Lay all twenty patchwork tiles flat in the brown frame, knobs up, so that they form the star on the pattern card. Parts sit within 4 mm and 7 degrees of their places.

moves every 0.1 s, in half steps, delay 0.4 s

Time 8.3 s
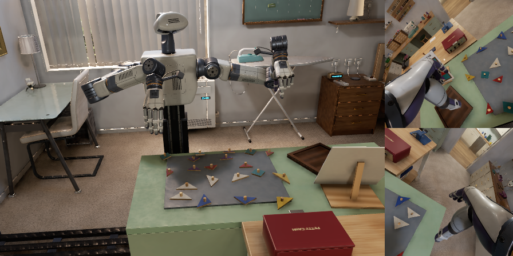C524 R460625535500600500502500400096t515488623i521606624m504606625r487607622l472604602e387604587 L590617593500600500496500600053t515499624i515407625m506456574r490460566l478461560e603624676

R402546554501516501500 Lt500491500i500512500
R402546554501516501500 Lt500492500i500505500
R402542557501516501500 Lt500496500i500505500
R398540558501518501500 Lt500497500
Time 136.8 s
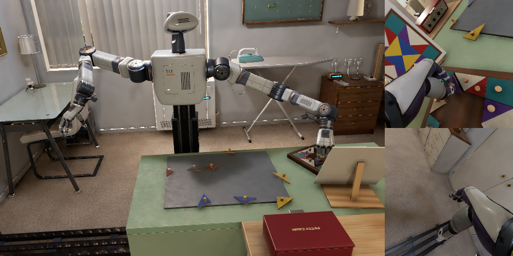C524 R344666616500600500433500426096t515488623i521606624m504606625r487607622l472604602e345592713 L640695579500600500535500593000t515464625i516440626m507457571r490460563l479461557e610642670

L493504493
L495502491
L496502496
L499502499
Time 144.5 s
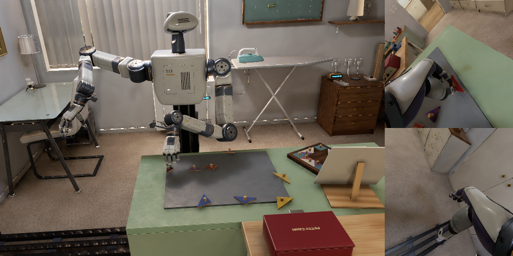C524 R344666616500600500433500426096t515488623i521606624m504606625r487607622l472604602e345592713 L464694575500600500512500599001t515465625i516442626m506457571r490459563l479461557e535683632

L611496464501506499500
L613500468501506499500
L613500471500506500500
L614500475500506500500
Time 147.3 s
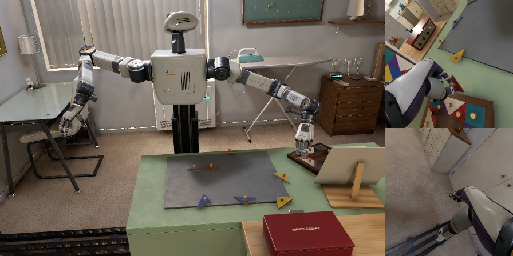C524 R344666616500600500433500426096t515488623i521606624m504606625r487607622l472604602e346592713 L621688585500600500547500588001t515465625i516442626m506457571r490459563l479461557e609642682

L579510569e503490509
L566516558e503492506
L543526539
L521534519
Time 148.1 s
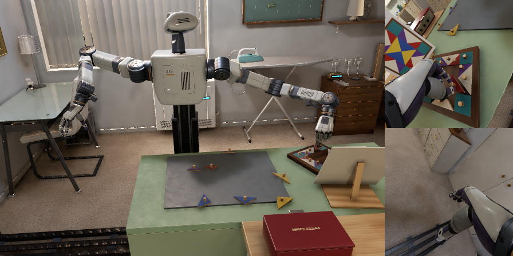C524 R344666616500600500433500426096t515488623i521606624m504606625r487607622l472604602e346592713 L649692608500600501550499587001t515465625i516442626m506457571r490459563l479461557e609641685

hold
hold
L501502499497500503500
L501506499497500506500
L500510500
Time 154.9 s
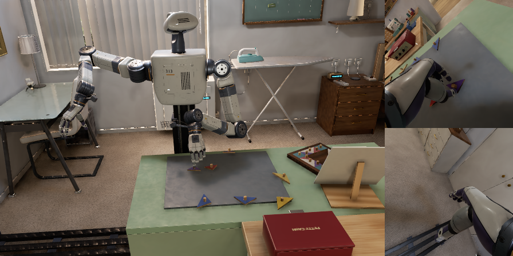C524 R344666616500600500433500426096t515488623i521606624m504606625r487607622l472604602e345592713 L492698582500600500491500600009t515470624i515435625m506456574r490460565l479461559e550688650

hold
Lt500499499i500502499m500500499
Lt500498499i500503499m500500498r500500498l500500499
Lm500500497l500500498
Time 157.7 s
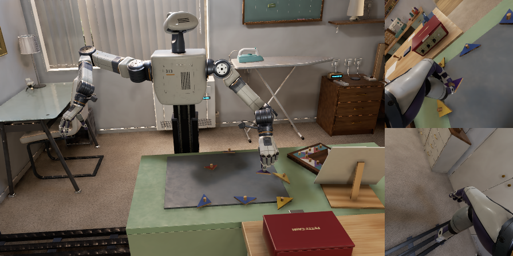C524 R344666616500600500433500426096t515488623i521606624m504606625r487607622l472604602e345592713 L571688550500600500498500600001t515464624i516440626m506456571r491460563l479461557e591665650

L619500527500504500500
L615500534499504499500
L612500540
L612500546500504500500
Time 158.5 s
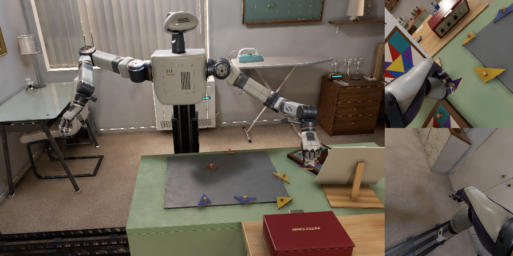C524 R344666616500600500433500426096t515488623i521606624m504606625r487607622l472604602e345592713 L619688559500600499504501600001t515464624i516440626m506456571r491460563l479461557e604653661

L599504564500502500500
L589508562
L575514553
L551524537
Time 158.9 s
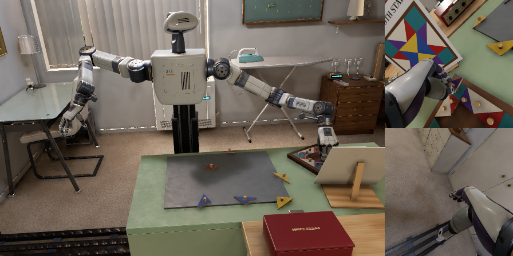C524 R344666616500600500433500426096t515488623i521606624m504606625r487607622l472604602e345592713 L643688571500600500506500600001t515464624i516440626m506456571r491460563l479461557e607647665

L525536518
L504534504
hold
hold
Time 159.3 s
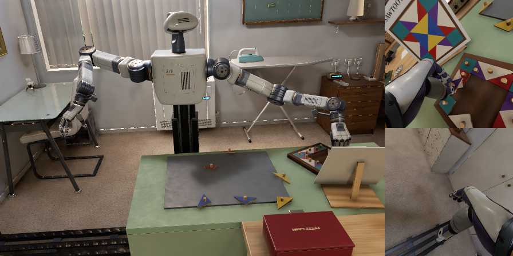C524 R344666616500600500433500426096t515488623i521606624m504606625r487607622l472604602e345592713 L660690582499600499507501600001t515464624i516440626m506456571r491460563l479461557e609645664

hold
Lt501497499m500500499r499499499
hold
L500504500499502501500
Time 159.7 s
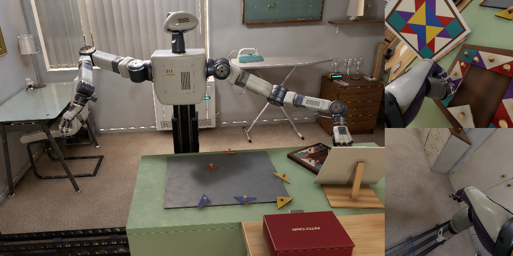C524 R344666616500600500433500426096t515488623i521606624m504606625r487607622l472604602e345592713 L662695584500600500507500600001t515464624i516440626m506456571r491460563l479461557e608646664

L499508501496502501500
L499512501
L500512500
L504508496
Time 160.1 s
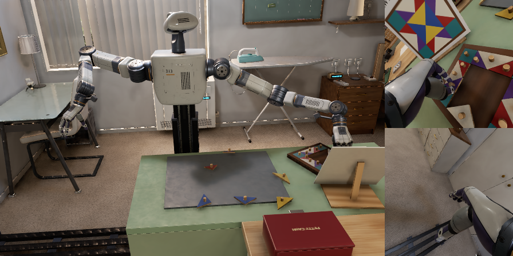C524 R344666616500600500433500426096t515488623i521606624m504606625r487607622l472604602e345592713 L662695584500600500507500600001t515464624i516440626m506456571r490459562l479461557e608646664

L507506493
L509502492
L507502493
L504502496
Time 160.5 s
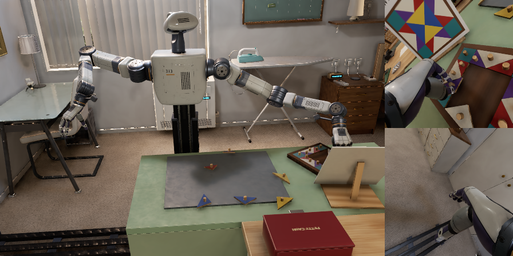C524 R344666616500600500433500426096t515488623i521606624m504606625r487607622l472604602e345592713 L662698584499600498508502600001t516464624i516440626m506456571r490459562l479461557e607647663

hold
hold
Lt500498499
L501502499t500499500i500501500
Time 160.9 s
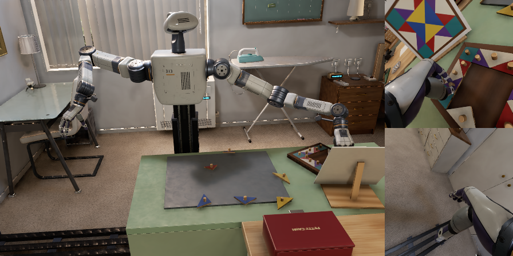C524 R344666616500600500433500426096t515488623i521606624m504606625r487607622l472604602e345592713 L663698582499600498508502600001t516464624i516440626m506456571r490459562l479461557e608646660

Lt500501500i500499500
Lt500503500i500496500
Lt500503500
hold
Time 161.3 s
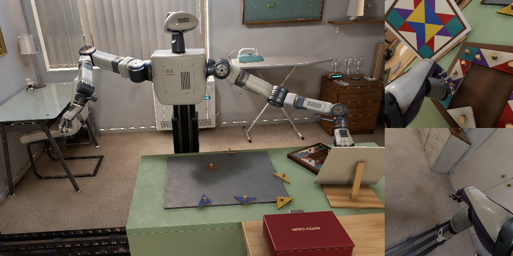C524 R344666616500600500433500426096t515488623i521606624m504606625r487607622l472604602e345592713 L663698582499600498508502600001t516465624i516440626m506456571r490459562l479461557e608646660

Lt500502500m500500501r500500501l500500501
Lm500500502r500500502l500500502
L500496500
L499478501m500500502r500500502
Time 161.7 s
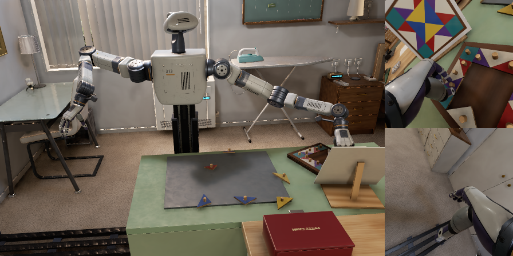C524 R344666616500600500433500426096t515488623i521606624m504606625r487607622l472604602e345592713 L663698582499600498508502600005t515467624i516437626m506456571r490459562l479461557e608646660

L494462500i500501500m500500502r500500502l501500501
L465460492500498500500
L430472484t499504500i499497500
L400486479500498500500
L389492476500496500500
L385498477501494501500
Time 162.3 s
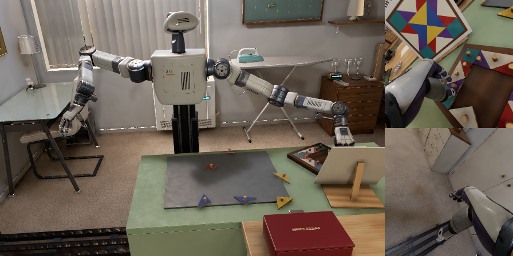C524 R344666616500600500433500426096t515488623i521606624m504606625r487607622l472604602e345592713 L663694582500600498508502600007t515469624i516437626m506456574r490460565l479461559e608646663

L385500480500494503500t500501500
L382500482500494503500
L382500485500492500500
L381500488500490500500
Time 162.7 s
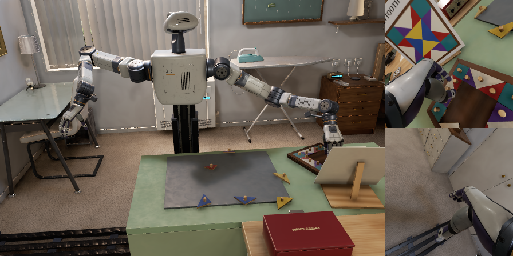C524 R344666616500600500433500426096t515488623i521606624m504606625r487607622l472604602e345592713 L643690578500600498505502600012t515472624i515434626m506456574r490460566l479461559e605652672

L380500489500490500500
L381500491501490501500
L381500494501490501500
L381502497500490503500
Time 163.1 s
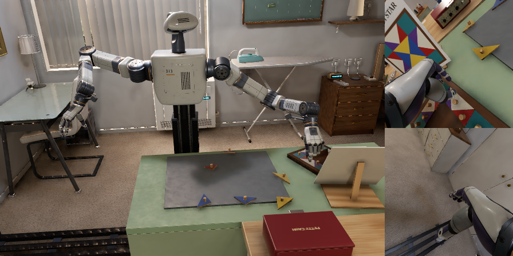C524 R344666616500600500433500426096t515488623i521606624m504606625r487607622l472604602e345592713 L619690574500600499500501600013t515473624i515434626m506456574r490460566l479461559e600658677

L381500499500488500500
L381500502500488500500
L381500502501490501500
L382502507501490501500
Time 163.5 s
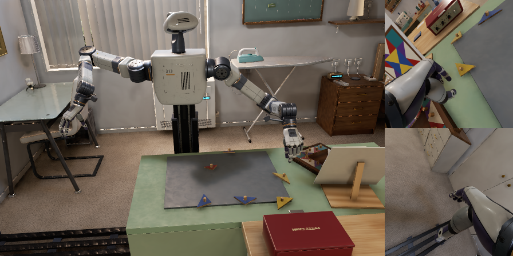C524 R344666616500600500433500426096t515488623i521606624m504606625r487607622l472604602e345592713 L595690573500600499493501600013t515473624i515434626m506456574r490460566l479461559e596664677

L382500509501490501500
L382500512500490500500
L381500514500490500500
L379500518501490501500
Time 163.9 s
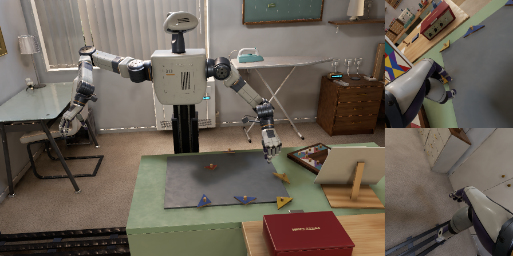C524 R344666616500600500433500426096t515488623i521606624m504606625r487607622l472604602e345592713 L571690573500600499485501599013t515473624i515434626m506456574r490460566l479461559e589671672

L383500519503492500500
L385502521503492500500
L389506522500494500500
L402508521500494500500
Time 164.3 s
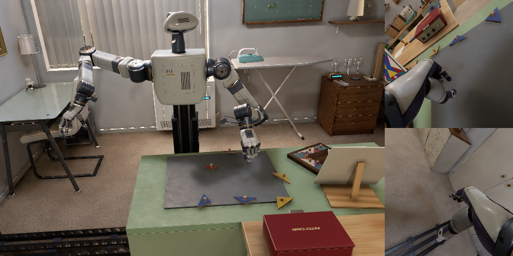C524 R344666616500600500433500426096t515488623i521606624m504606625r487607622l472604602e345592713 L548690575500600499477501597013t515473624i515434626m506456574r490460566l479461559e578679664

L416512522
L439518517
L459520512500498500500
L480516505
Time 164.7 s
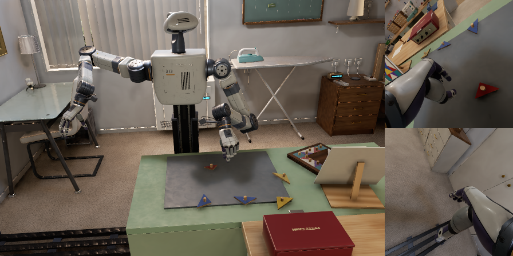C524 R344666616500600500433500426096t515488623i521606624m504606625r487607622l472604602e345592713 L528691579500600499473501596013t515473624i515434626m506456574r490460566l479461559e566684659

L493506501
hold
L500500500
hold
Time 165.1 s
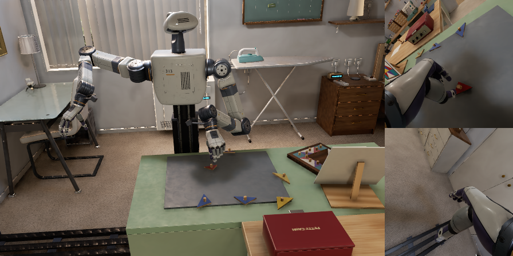C524 R344666616500600500433500426096t515488623i521606624m504606625r487607622l472604602e345592713 L514694582500600499470501596013t515473624i515434626m506456574r490460566l479461559e557688658

L500506500
L499518499501500501500
L499524499t501497499i501504499
L499524499m500500498r500500498l500500499
L500518500t500495500i500505500m500501500r500501500l500500501
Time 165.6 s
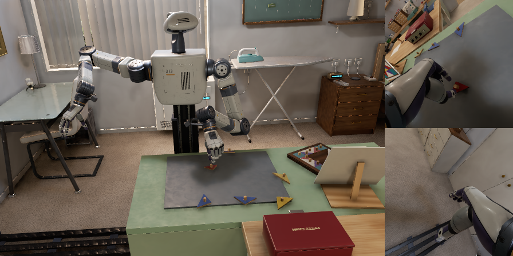C524 R344666616500600500433500426096t515488623i521606624m504606625r487607622l472604602e345592713 L513695583500600499470501595013t515473624i515434626m506456574r490460566l479461559e556688659

L500512500t500498501m500500501
L500508500t500498501i500503501r500500501l500500501
Lt500497500i501505500
L500504500t500495500i501506500
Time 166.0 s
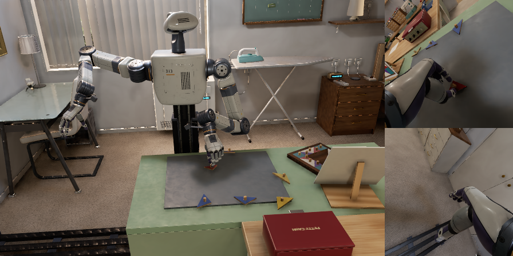C524 R344666616500600500433500426096t515488623i521606624m504606625r487607622l472604602e345592713 L513699582499600500470500595008t515470624i516438625m507456573r490460565l479461559e556688661

Lt500495500i501506500
Lt500499499i500502499
Lt500498499i500504498m500500498r500500499l501500499
Lm500500497r500500498l501500498
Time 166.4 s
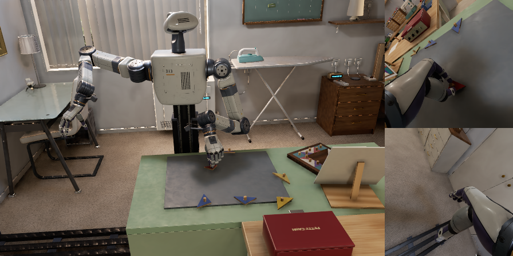C524 R344666616500600500433500426096t515488623i521606624m504606625r487607622l472604602e345592713 L513700582499600500470500595003t515467624i516442626m507456575r490460566l478461560e557688661

L500496500t500497499i500503499r500500497l500500497
L500480500m500500498
L504460499
L524448488
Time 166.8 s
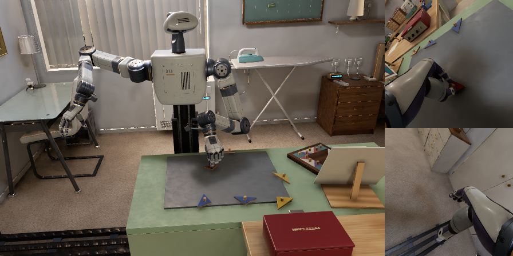C524 R344666616500600500433500426096t515488623i521606624m504606625r487607622l472604602e345592713 L513701582500600500470500595003t515467624i516443625m507456573r490460565l479461559e557688662

L553446475500502500500
L583460466500504500500e553480477
L602474462500506500500e570474492
L613488462500508500500
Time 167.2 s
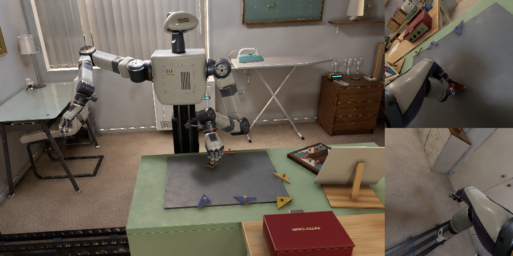C524 R344666616500600500433500426096t515488623i521606624m504606625r487607622l472604602e345592713 L514694582499600500470500595002t515467624i516443626m507456571r490460563l478461557e556688658

L616494465500508500500
L614498469500510500500
L617500472500510500500
L617500478499512499500
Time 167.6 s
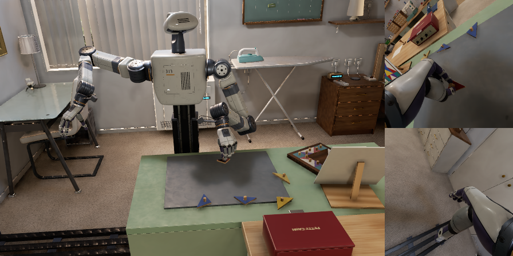C524 R344666616500600500433500426096t515488623i521606624m504606625r487607622l472604602e346592713 L533688574499600500474500597002t515467624i516443626m507456571r490460563l478461557e568683656

L618500482499512499500
L619500486500514500500
L618500491500514500500
L622500495499514499500
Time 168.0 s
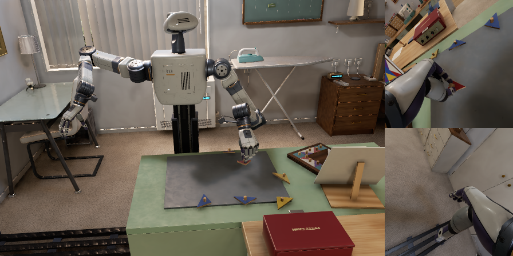C524 R344666616500600500433500426096t515488623i521606624m504606625r487607622l472604602e346592713 L557688569499600501481499598002t515467624i516443626m507456571r490460563l478461557e582676661

L619500501499514499500
L619500506500516500500
L617500510500516500500
L620500516500516500500
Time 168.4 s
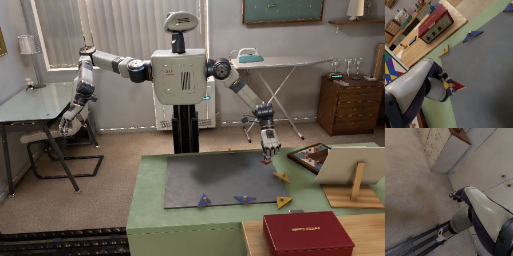C524 R344666616500600500433500426096t515488623i521606624m504606625r487607622l472604602e346592713 L581688567500600501491499600002t515467624i516443626m507456571r490460563l478461557e592668667

L618500520500514500500
L615500526500514500500
L615500529499512499500
L615500534499512499500
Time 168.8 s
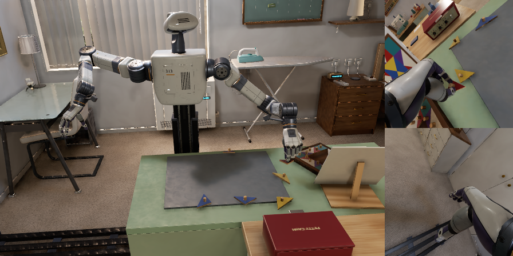C524 R344666616500600500433500426096t515488623i521606624m504606625r487607622l472604602e346592713 L605688569500600501502499600002t515467624i516443626m507456571r490460563l478461557e599661671

L613500539500512500500
L612500543500512500500
L609500546501510499500
L606504548501508499500
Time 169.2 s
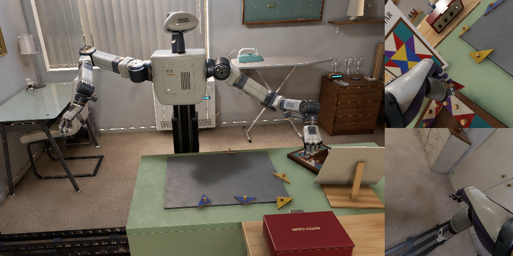C524 R344666616500600500433500426096t515488623i521606624m504606625r487607622l472604602e346592713 L628688575499600500511500599002t515467624i516443626m507456571r490460563l478461557e603655672

L602504550500506497500
L588512546
L570520539
L539530524
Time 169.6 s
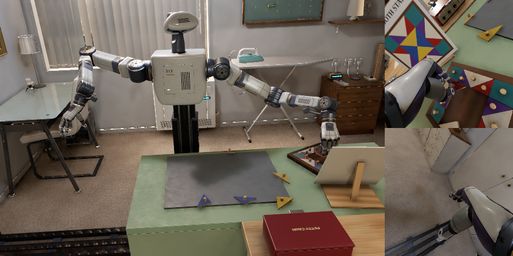C524 R344666616500600500433500426096t515488623i521606624m504606625r487607622l472604602e346592713 L650688584499600500518500598002t515467624i516443626m507456571r490460563l478461557e607648669

L514536509
L500526500
L499512499500502500500
Lt501497499m500500499r500499499
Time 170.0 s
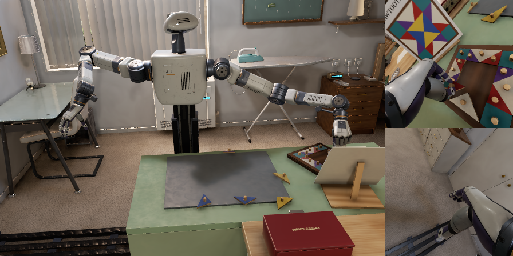C524 R344666616500600500433500426096t515488623i521606624m504606625r487607622l472604602e346592713 L664691591500600500520500598002t515467624i516443626m507456571r490460563l478461557e609644665

L500500500
hold
L500500500500498500500
L499504499500496500500
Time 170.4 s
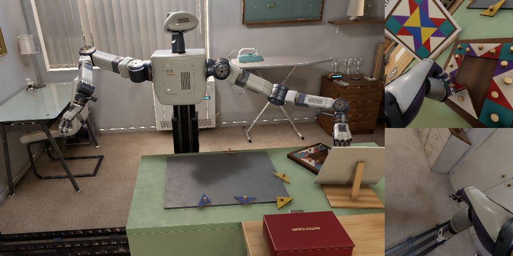C524 R344666616500600500433500426096t515488623i521606624m504606625r487607622l472604602e345592713 L664695592500600500520500598002t515467624i516443626m507456571r490460563l478461557e609645664

L499508499500496500500
L499512499
L503512500
L506508500
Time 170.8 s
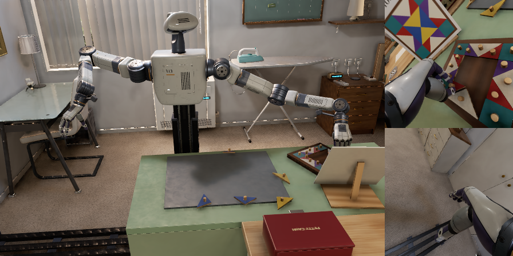C524 R344666616500600500433500426096t515488623i521606624m504606625r487607622l472604602e345592713 L664696591500600500519500598002t515467624i516443626m507456570r490459562l478461557e609645664

L508504500
L508502500
L508502500
L506502500
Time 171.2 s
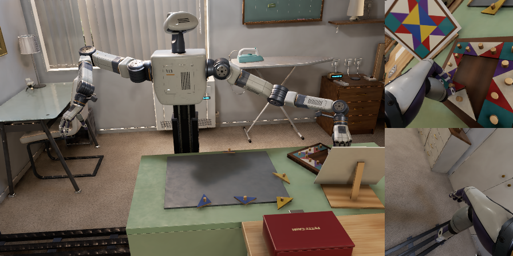C524 R344666616500600500433500426096t515488623i521606624m504606625r487607622l472604602e345592713 L665698591500600500518500598002t515467624i516443626m507456570r490459562l478461557e608645663

hold
L500502500
hold
hold
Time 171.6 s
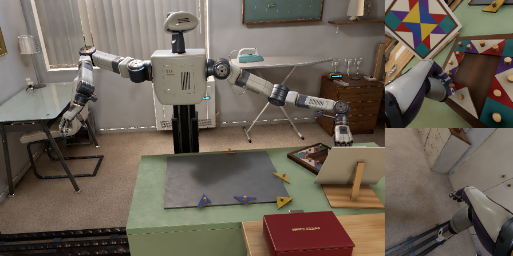C524 R344666616500600500433500426096t515488623i521606624m504606625r487607622l472604602e345592713 L666698591499600500518500598002t515467624i516443626m507456570r490459562l478461557e609644661

hold
Lt500499500i500501500
Lt499500500i500501500
Lt500502500i500498500
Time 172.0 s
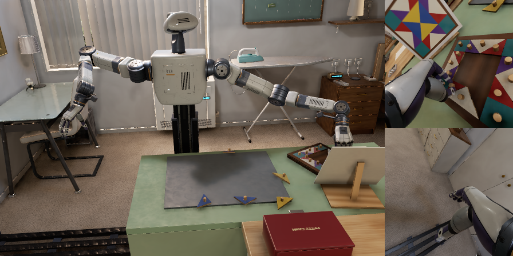C524 R344666616500600500433500426096t515488623i521606624m504606625r487607622l472604602e345592713 L666698591500600500519500598002t515467624i516443626m507456570r490459562l478461557e609645661

Lt500503500i500497500
hold
Lt500501500i499495500m500500501r500500501
Lt500499500i499497500m500500502r500500502l500500502
hold
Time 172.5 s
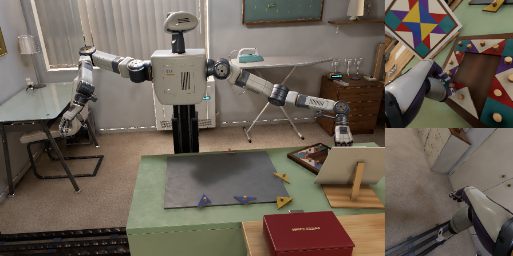C524 R344666616500600500433500426096t515488623i521606624m504606625r487607622l472604602e345592713 L666698591500600500519500598004t515468624i516442626m507456570r490459562l478461557e609645661

L500488500m500500502r500500502
L500470500r500500502l501500501
L484460509500508500500m500500502l501500501
L455466526497522500500
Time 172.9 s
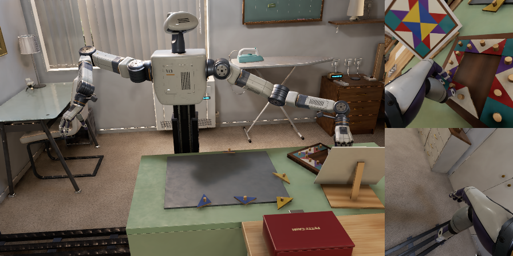C524 R344666616500600500433500426096t515488623i521606624m504606625r487607622l472604602e345592713 L666698591500600500519500598008t515470624i515438626m507456571r490459563l478461557e609645661

L427480542493534498500t500504500i500496499
L411488551492540500500
L399494557492540500500i500497500
L397498554493540498500
